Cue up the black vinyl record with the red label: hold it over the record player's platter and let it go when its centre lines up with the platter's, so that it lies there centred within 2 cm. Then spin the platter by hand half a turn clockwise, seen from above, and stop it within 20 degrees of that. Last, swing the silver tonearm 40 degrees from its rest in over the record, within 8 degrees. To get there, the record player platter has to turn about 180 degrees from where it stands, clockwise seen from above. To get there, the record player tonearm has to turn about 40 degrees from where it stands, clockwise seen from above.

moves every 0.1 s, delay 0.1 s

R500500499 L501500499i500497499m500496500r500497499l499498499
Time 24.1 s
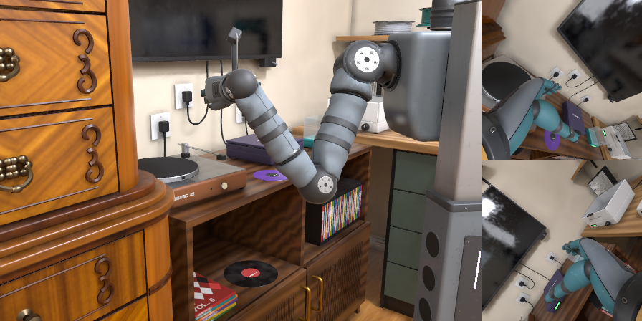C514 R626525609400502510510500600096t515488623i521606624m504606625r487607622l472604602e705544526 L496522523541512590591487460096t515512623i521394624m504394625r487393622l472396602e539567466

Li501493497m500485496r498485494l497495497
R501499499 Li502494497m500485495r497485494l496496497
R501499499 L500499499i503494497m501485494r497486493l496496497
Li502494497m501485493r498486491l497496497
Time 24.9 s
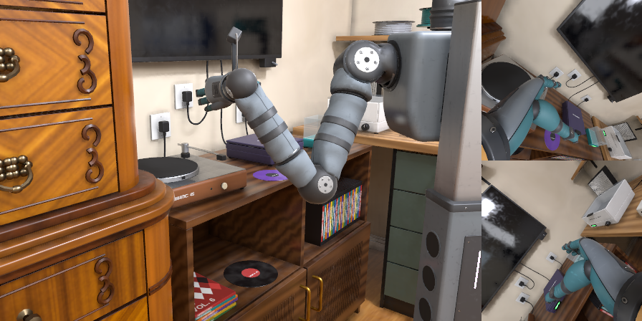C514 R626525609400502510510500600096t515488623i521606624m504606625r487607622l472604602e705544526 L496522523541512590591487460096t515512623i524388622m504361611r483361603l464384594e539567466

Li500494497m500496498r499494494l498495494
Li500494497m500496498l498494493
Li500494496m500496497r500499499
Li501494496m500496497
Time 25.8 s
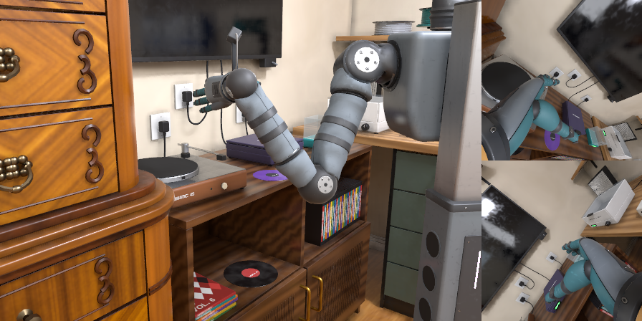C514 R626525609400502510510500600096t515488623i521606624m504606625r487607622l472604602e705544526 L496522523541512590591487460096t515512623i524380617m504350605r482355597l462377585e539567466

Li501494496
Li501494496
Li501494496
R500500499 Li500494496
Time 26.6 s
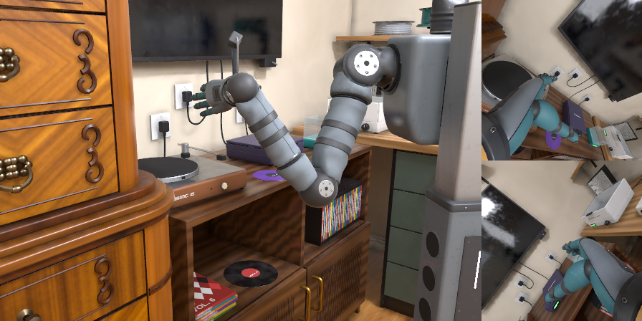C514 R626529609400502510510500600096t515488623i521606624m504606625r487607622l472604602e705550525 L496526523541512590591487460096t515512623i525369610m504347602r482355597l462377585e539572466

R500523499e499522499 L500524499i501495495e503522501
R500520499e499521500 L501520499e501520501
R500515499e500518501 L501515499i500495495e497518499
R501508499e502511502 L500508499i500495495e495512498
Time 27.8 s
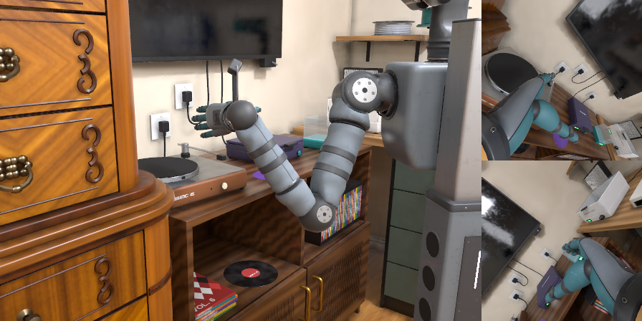C514 R626540609400502510510500600096t515488623i521606624m504606625r487607622l472604602e705560526 L496538523543513589590488458096t515512623i526360602m504347602r482355597l462377585e539582466

L506509505496512511500i501496495
L509511508495516514500i501496495
L510512509494518516500
L511513509494518518500i500496495
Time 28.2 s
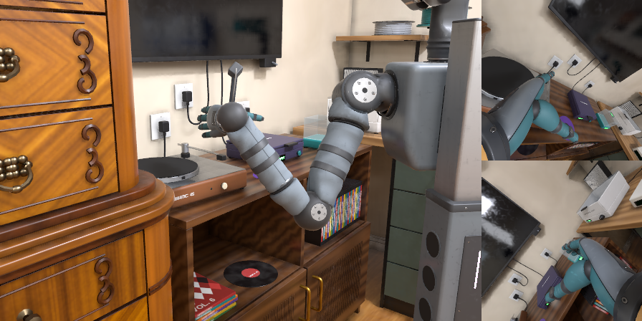C514 R626540609400502510510500600096t515488623i521606624m504606625r487607622l472604602e705560526 L500543526557527578581500441096t515512623i527357598m504347602r482355597l462377585e534581466

L512513509496518518500i500497496
L512513509497519518500
L512513509498519519500i500499499
L512513509499518520500e492494496
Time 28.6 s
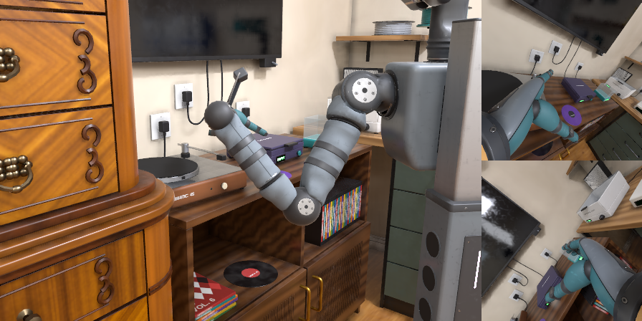C514 R626540609400502510510500600096t515488623i521606624m504606625r487607622l472604602e705560526 L505550530566549558558516420096t515512623i527355595m504347602r482355597l462377585e529579468

L513513509500518520500e493494495
L514513508501518520500
L514513508502518519500
L514513508503518520500i500501501e495496499
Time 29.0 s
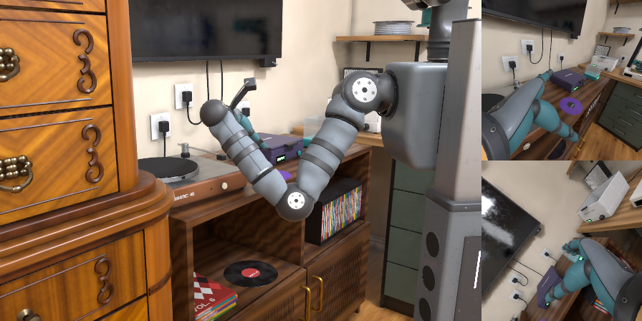C514 R626540609400502510510500600096t515488623i521606624m504606625r487607622l472604602e706560526 L511556533561568540526530408096t515512623i527354594m504347602r482355597l462377585e527577468

L514514507503517520500e495494494
L516514506503517520500i500501501e496497498
L516514507503518520500i500502502e497499503
L516515507503518520500
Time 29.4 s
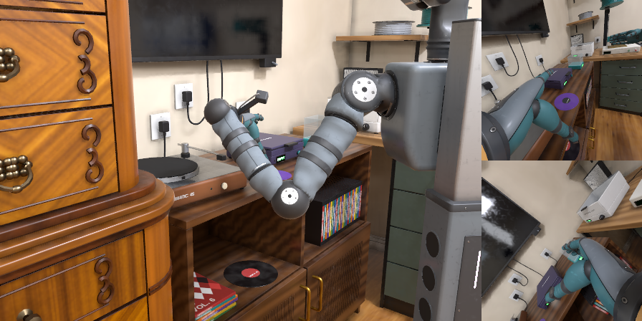C514 R626540609400502510510500600096t515488623i521606624m504606625r487607622l472604602e706560526 L517563536547584528490537408096t515512623i527355596m504347602r482355597l462377585e525575467

L517517506502517520500i500501501
L519518505501517520500
L520520504500518520500
L522524503498518520500
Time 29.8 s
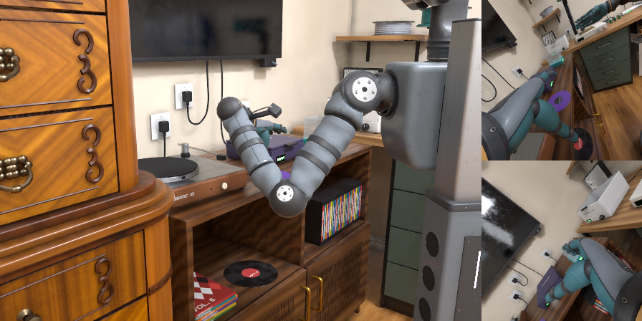C514 R626541609400502510510500600096t515488623i521606624m504606625r487607622l472604602e705560526 L524572539526594520454530416096t515512623i527357597m504347602r482355597l462377585e524575468

L524527502497517518500
L526532501497516516500
L527538500497515514500
L526542498497515512500
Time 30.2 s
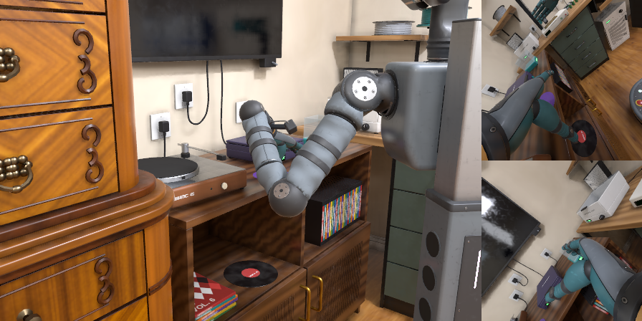C514 R626541609400502510510500600096t515488623i521606624m504606625r487607622l472604602e706560526 L534586540503599512428510431096t515512623i527357597m504347602r482355597l462377585e526575466

L524545497498515511500
L521546497499516511500
L518546497500516512500
L514545498499517513500e505505501
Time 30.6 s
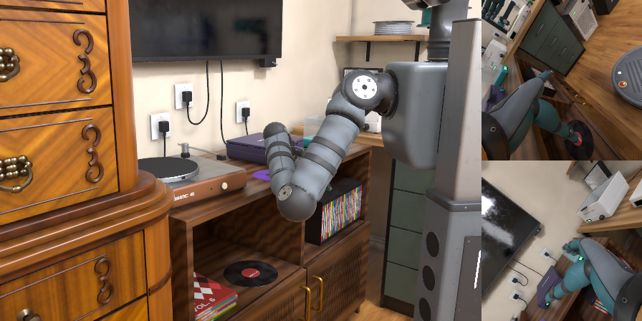C514 R626541609400502510510500600096t515488623i521606624m504606625r487607622l472604602e706559526 L543606539487599509413494451096t515512623i527357597m504347602r482355597l462377585e529576463

L511544500497518513500e501506509
L508543502496519513500e497505515
L506542502495519513500e497505519
L503541503495520513500e498507522
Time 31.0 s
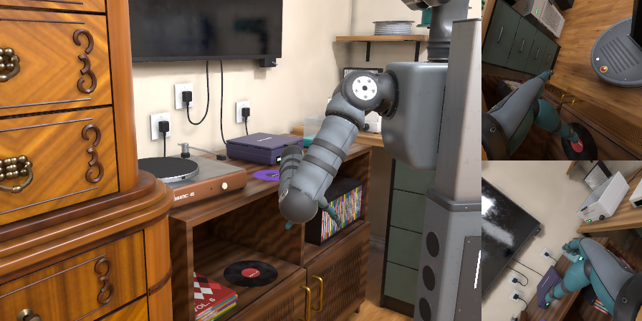C514 R626541609400502510510500600096t515488623i521606624m504606625r487607622l472604602e706559526 L547626539470595510407473477096t515512623i527357597m504347602r482355597l462377585e529579469

L500539505495520512500e499508525
L497539506494520512500e501507526
L495539507495521512500e503506526
L491538508496521511500e503506524
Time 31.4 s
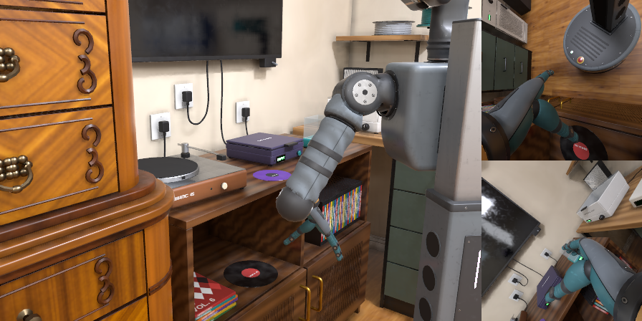C514 R626540609400502510510500600096t515488623i521606624m504606625r487607622l472604602e706559525 L546644542455588514412453510096t515512623i527357597m504347602r482355597l462377585e530582481

L486537509497521510500e503505522
L481535511499521509500
L476533512501520508500
L474529511503518506500
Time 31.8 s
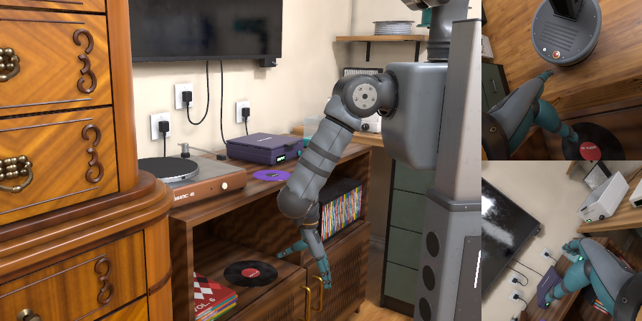C514 R626541609400502510510500600096t515488623i521606624m504606625r487607622l472604602e706560526 L539660547448581527428441538096t515512623i527357597m504347602r482355597l462377585e531584490

L474523510503515505500
L479516508503510503500
L486509506502506501500
L493504503501503500500
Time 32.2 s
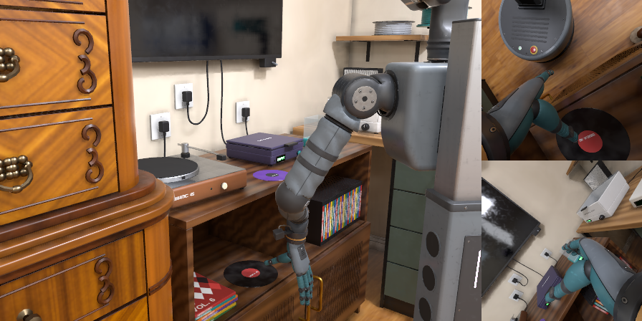C514 R626541609400502510510500600096t515488623i521606624m504606625r487607622l472604602e706560525 L528670552449576540441435548096t515512623i527357597m504347602r482355597l462377585e530583494

hold
L500500499
hold
hold
L498502502
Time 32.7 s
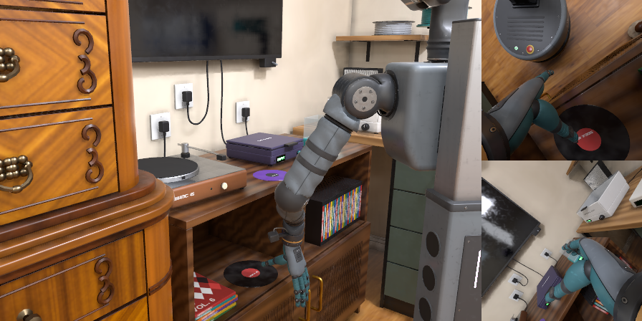C514 R626541609400502510510500600096t515488623i521606624m504606625r487607622l472604602e706560525 L527670553450576542442435549096t515512623i527357597m504347602r482355597l462377585e530583494

L495506505
L492511509
L489515512
L489517510
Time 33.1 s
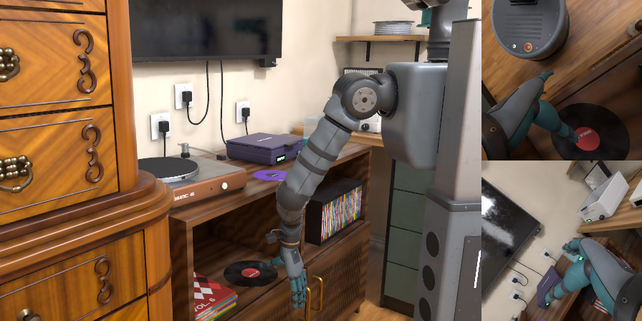C514 R626541609400502510510500600096t515488623i521606624m504606625r487607622l472604602e706560525 L525674556450576542442435549096t515512623i527357597m504347602r482355597l462377585e532583500

L492516508
L495513504501501500500
L498510501
L504507497501500501500
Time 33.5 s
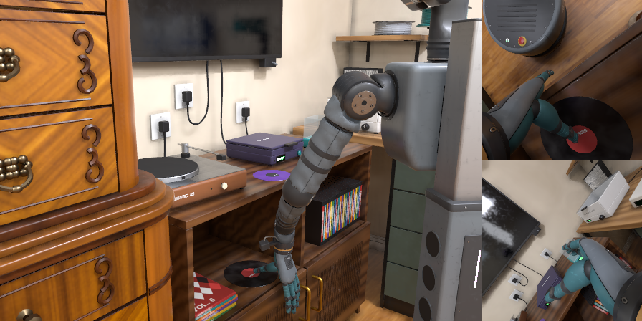C514 R626541609400502510510500600096t515488623i521606624m504606625r487607622l472604602e706560525 L521681559450575542443434549096t515512623i527357597m504347602r482355597l462377585e537584507

L509504492502500502500
L514504487502500503500
L517503485503500504500
L520503483503500504500
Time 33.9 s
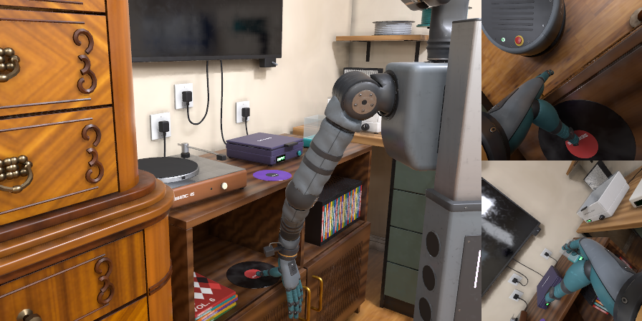C514 R626541609400502510510500600096t515488623i521606624m504606625r487607622l472604602e706560525 L525683556447572545445431547096t515516621i527357597m504347602r482355597l462377585e538586501

L520503483503500504500
L517502485503500503500
L514501488503500502500
L508497492503500503500
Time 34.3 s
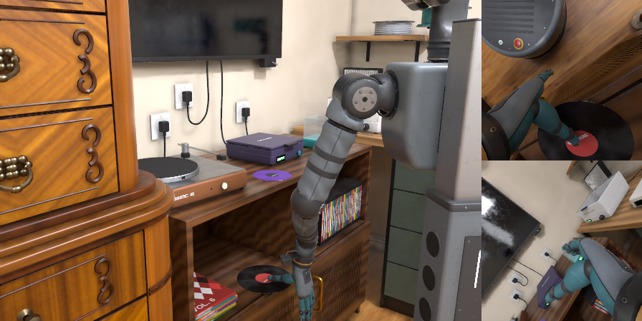C514 R626541609400502510510500600096t515488623i521606624m504606625r487607622l472604602e706560526 L533683550443567548449425543096t515516622i527357597m504347602r482355597l462377585e540588494

L503492497503500504500
L499490500503499504500
L498490500503499503500
L499493500
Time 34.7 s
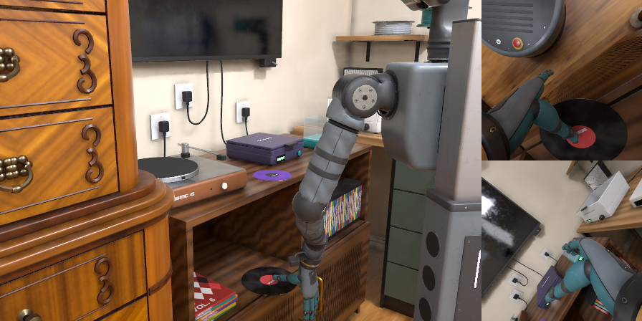C514 R626541609400502510510500600096t515488623i521606624m504606625r487607622l472604602e706560526 L534680549439561551453421539096t515513623i527357597m504347602r482355597l462377585e539588490

hold
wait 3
L500500500
L500501500
hold
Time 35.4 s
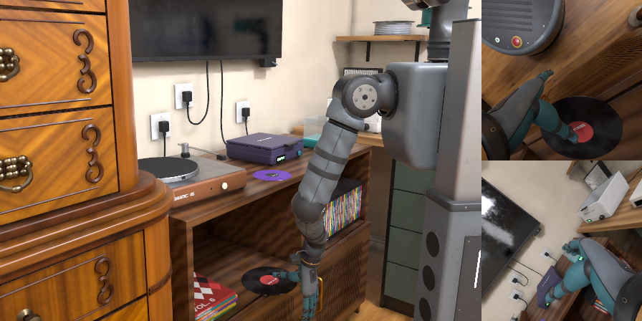C514 R626541609400502510510500600096t515488623i521606624m504606625r487607622l472604602e706560526 L534679549439560551454420539096t515513623i527357597m504347602r482355597l462377585e539588490

hold
L500499499501500502500t500497501i499508509m500512511r502513512l503504505
L501498498503500504500t500491502i494549528m500554524r505545524l510524520
L503497497505500506500t500487502i494555527m500556521r505548521l510527521
